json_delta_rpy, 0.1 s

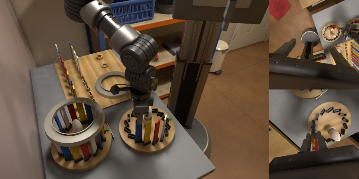R 500 -268 190, 0 0 -100, -98 -22 0, 20. L 458 -1 546, 0 0 -100, 0 -100 0, 110. Base. Camera 954 -221 759, -72 -10 -68, -14 99 0

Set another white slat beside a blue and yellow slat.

{"right": {"position": {"x": -10.8, "y": -11.0, "z": 11.2}, "rotation": {"roll": 0.0, "pitch": 0.1, "yaw": -1.5}}}
